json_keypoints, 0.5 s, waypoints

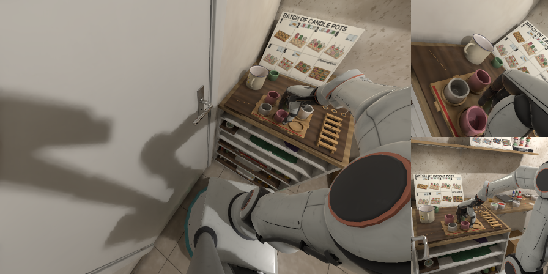R 518 -106 66, 1 -1 -100, 99 13 1, 47, tips 21 19 177, 21 113 178, 9 62 105, -14 57 94, -30 56 83. Camera 7 170 578, 50 11 -86, 21 -98 0
{"arm": {"points": [516.4, -105.7, 186.0, 484.4, -110.9, 65.7, 550.8, -102.0, 66.3], "thumb": [21.5, 19.2, 176.9], "index": [21.4, 113.0, 178.0], "middle": [9.1, 61.9, 105.2], "ring": [-14.0, 57.4, 93.6], "little": [-30.3, 55.8, 83.5]}}

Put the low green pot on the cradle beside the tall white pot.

{"arm": {"points": [594.1, -102.2, 230.0, 562.1, -106.9, 109.8, 627.7, -98.2, 110.2], "thumb": [21.5, 20.2, 176.9], "index": [21.5, 113.3, 178.0], "middle": [9.2, 61.8, 104.8], "ring": [-14.0, 57.3, 93.6], "little": [-29.8, 56.0, 83.6]}}
